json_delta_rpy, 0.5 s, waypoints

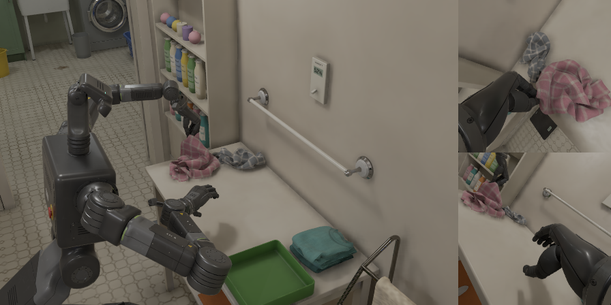R 424 -31 832, 47 32 -82, 67 47 57, 61, tips 15 9 124, 21 84 125, 4 84 125, -13 85 122, -28 86 109. L 550 411 864, -20 7 -98, -93 30 21, 0, tips 14 -46 124, 22 -51 126, 5 -49 125, -13 -47 122, -28 -49 109. Base. Camera -72 -1310 1841, 37 78 -50, 90 -44 -2

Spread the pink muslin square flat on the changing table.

{"right": {"position": {"x": 0.0, "y": -0.1, "z": -0.1}, "thumb": {"thumb_x": 0.1, "thumb_y": 0.1, "thumb_z": 0.0}, "index": {"index_x": 0.0, "index_y": 0.6, "index_z": 0.3}, "middle": {"middle_x": 0.0, "middle_y": 0.2, "middle_z": 0.0}, "ring": {"ring_x": -0.3, "ring_y": -0.3, "ring_z": -0.3}, "little": {"little_x": 0.1, "little_y": 0.1, "little_z": 0.0}}, "left": {"position": {"x": -5.9, "y": -12.2, "z": 48.1}, "rotation": {"roll": -1.2, "pitch": -4.0, "yaw": 0.0}, "thumb": {"thumb_x": 4.8, "thumb_y": -29.5, "thumb_z": -15.3}, "index": {"index_x": -3.6, "index_y": 18.8, "index_z": -8.8}, "middle": {"middle_x": 0.5, "middle_y": 7.2, "middle_z": -3.9}, "ring": {"ring_x": 0.0, "ring_y": 0.1, "ring_z": 0.0}, "little": {"little_x": 0.1, "little_y": 0.0, "little_z": 0.0}}, "base": {"forward": 0.1, "left": 0.2, "turn_left": 0.0}}
